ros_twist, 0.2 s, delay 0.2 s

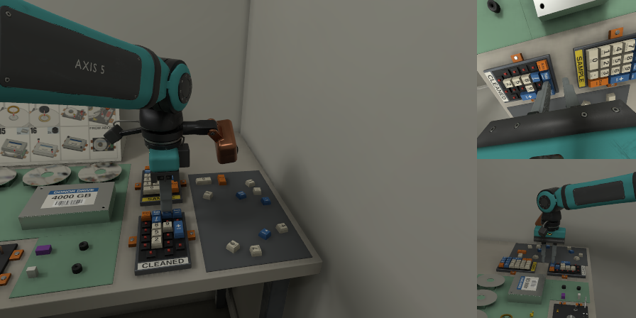R 572 192 41, 0 0 -100, 63 77 0, 25. Camera 255 -191 379, 74 51 -45, 60 -80 7

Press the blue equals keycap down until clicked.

twist: {linear: {x: 0.000, y: 0.000, z: -0.015}, angular: {x: 0.00, y: 0.00, z: 0.00}}
gripper: {position: 0.025}
